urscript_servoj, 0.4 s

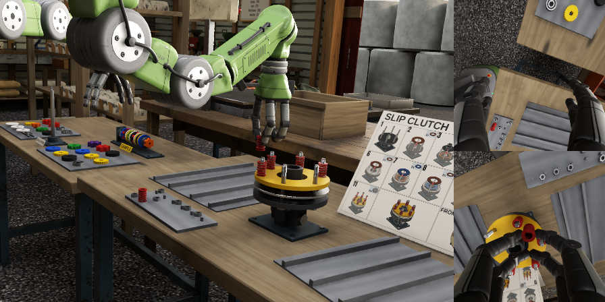R joints 9 8 47 64 106 163 45, 544 -273 1029, 0 0 -100, 62 78 0, 16, tips 18 -16 147, 18 15 146, -18 7 143, -18 -7 143. L joints 15 38 40 23 137 125 -60, 645 348 1035, 0 0 -100, 100 -3 0, 126, tips 19 74 147, 18 -74 147, -18 -74 146, -18 74 147. Torso joints 818. Base. Camera -482 -799 1250, 83 52 -22, 54 -84 6
servoj([0.1636, 0.1316, 0.8221, 1.1095, 1.8548, 2.8533, 0.7883]) # right
rq_move(223) # right
set_thumb([0.018, -0.016, 0.147]) # right
set_index([0.018, 0.015, 0.146]) # right
set_middle([-0.018, 0.007, 0.143]) # right
set_ring([-0.018, -0.007, 0.143]) # right
servoj([0.2622, 0.6610, 0.6933, 0.3933, 2.3834, 2.1737, -1.0513]) # left
rq_move(0) # left
set_thumb([0.019, 0.074, 0.147]) # left
set_index([0.018, -0.074, 0.147]) # left
set_middle([-0.018, -0.074, 0.146]) # left
set_ring([-0.018, 0.074, 0.147]) # left
set_torso([0.818])
set_base([0.000, 0.000, 0.0000])

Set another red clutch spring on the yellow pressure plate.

servoj([0.3529, 0.3029, 0.6770, 1.0496, 1.9575, 2.7336, 0.7050]) # right
rq_move(254) # right
set_thumb([0.018, -0.007, 0.143]) # right
set_index([0.018, 0.002, 0.141]) # right
set_middle([-0.018, 0.004, 0.142]) # right
set_ring([-0.018, -0.004, 0.142]) # right
servoj([0.2621, 0.6596, 0.6950, 0.3937, 2.3823, 2.1747, -1.0518]) # left
set_thumb([0.018, 0.073, 0.148]) # left
set_index([0.018, -0.073, 0.147]) # left
set_middle([-0.018, -0.075, 0.146]) # left
set_ring([-0.018, 0.075, 0.146]) # left
set_base([0.000, 0.000, -0.0002])
